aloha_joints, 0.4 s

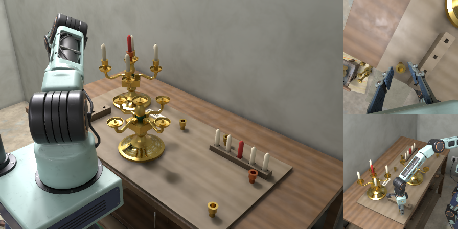R joints -52 75 26 47 -28 62 27, 351 594 861, 0 0 -100, 71 -70 0, 50. Torso joints 441. Base. Camera -275 -616 1613, 62 60 -51, 70 -71 1
[-0.905, 1.316, 0.446, 0.815, -0.491, 1.090, 0.477, 0.36, 0.441, 0.000, 0.000, 0.000]

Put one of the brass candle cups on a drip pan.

[-0.904, 1.339, 0.448, 0.798, -0.488, 1.085, 0.468, 0.36, 0.441, 0.000, 0.000, 0.000]
